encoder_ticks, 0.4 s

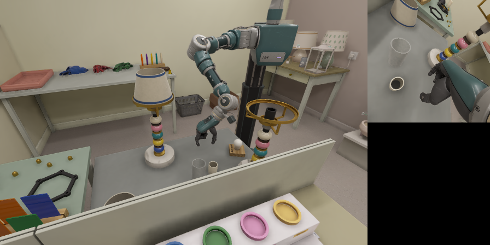R joints 89 49 -124 85 60 -73 128, 557 -363 128, -2 6 -100, 21 -98 -6, 36, tips 15 12 124, 15 82 125, 7 44 74, -10 40 66, -21 39 60. Torso joints 751. Base. Camera 1248 -399 659, -85 -8 -52, -9 100 -1
3057,2603,636,3016,2735,1218,3507,36,15,12,124,15,82,125,7,44,74,-10,40,66,-21,39,60,751,0,0,2048

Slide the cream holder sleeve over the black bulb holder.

2983,2556,646,2987,2576,1349,3396,36,15,12,124,15,82,125,7,44,74,-10,40,66,-21,39,60,751,0,0,2048
